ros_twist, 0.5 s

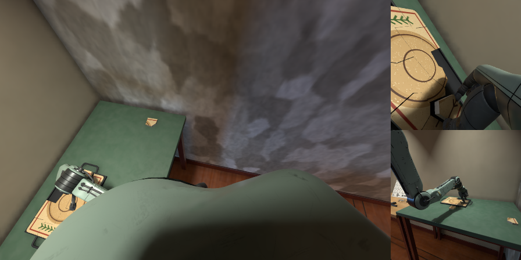R 598 222 46, 23 -25 -94, 74 67 0, 29, tips 20 23 149, 19 88 150, 8 54 77, -14 51 68. Base. Camera 84 -43 849, 41 -33 -85, -62 -78 0

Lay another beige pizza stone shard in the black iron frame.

twist: {linear: {x: -0.005, y: 0.003, z: -0.016}, angular: {x: 0.00, y: 0.00, z: 0.00}}
gripper: {position: 0.014}
thumb: {thumb_x: 0.000, thumb_y: 0.000, thumb_z: 0.000}
index: {index_x: 0.000, index_y: 0.000, index_z: 0.000}
middle: {middle_x: 0.000, middle_y: 0.000, middle_z: 0.000}
ring: {ring_x: 0.000, ring_y: 0.000, ring_z: 0.000}
cmd_vel: {linear: {x: 0.000, y: 0.000}, angular: {z: 0.000}}
